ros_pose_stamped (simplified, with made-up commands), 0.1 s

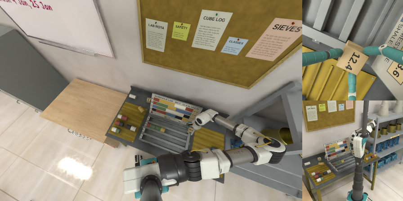R 284 -444 112, 0 1 -100, 82 -57 -1, 43, tips 0 -26 198, 26 13 199, -25 14 199. Base. Head -10 59. Camera 40 -24 1191, 50 -8 -86, -17 -99 -1
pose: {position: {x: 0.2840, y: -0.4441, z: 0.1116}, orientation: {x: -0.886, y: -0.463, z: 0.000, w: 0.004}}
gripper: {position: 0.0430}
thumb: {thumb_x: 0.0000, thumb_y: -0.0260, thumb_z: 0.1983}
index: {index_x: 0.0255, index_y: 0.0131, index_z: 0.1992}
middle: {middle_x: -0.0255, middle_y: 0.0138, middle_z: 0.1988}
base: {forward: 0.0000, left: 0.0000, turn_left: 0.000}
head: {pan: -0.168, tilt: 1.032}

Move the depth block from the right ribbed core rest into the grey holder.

pose: {position: {x: 0.2993, y: -0.4247, z: 0.1081}, orientation: {x: -0.866, y: -0.499, z: 0.000, w: 0.004}}
gripper: {position: 0.0281}
thumb: {thumb_x: 0.0000, thumb_y: -0.0203, thumb_z: 0.1971}
index: {index_x: 0.0116, index_y: 0.0073, index_z: 0.1956}
middle: {middle_x: -0.0123, middle_y: 0.0087, middle_z: 0.1955}
base: {forward: 0.0001, left: 0.0001, turn_left: 0.000}
